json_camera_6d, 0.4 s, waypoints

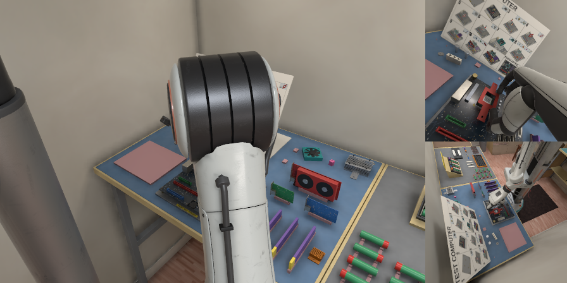R 16 91 975, -3 80 60, 62 -45 64, 28, tips 22 33 156, 23 100 157, 9 64 89, -15 61 79, -31 60 72. Base. Camera 667, -4 -83 -56
{"arm": {"position": [0.016, 0.091, 0.975], "rotation": [-0.781, -0.394, 0.484, 0.624, -0.452, 0.638], "gripper": 0.028, "thumb": [0.022, 0.033, 0.156], "index": [0.023, 0.100, 0.157], "middle": [0.009, 0.064, 0.089], "ring": [-0.015, 0.061, 0.079], "little": [-0.031, 0.060, 0.072]}, "base": [0.000, 0.000, 0.000]}

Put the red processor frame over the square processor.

{"arm": {"position": [0.017, 0.097, 0.981], "rotation": [-0.776, -0.388, 0.498, 0.630, -0.450, 0.633], "gripper": 0.013, "thumb": [0.024, 0.053, 0.148], "index": [0.026, 0.081, 0.150], "middle": [0.009, 0.063, 0.090], "ring": [-0.015, 0.062, 0.079], "little": [-0.030, 0.059, 0.073]}, "base": [0.000, 0.000, 0.000]}
